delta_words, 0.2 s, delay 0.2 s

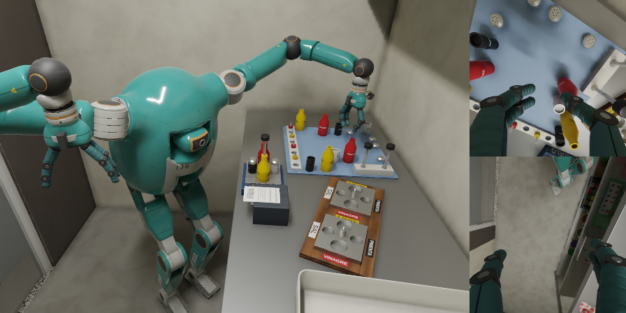R -350 422 588, 0 100 -1, 98 0 20, 126, tips 0 -75 146, 12 74 147, -12 74 147. L 469 565 1152, 0 100 1, 36 1 -93, 39, tips 0 29 145, 12 -27 147, -12 -27 147. Base. Camera 707, 0 53 85, 100 0 0

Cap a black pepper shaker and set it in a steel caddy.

R right 0 L right 47 up 6 away 105 cw 2t500500500i500500500m500500499 B500500500
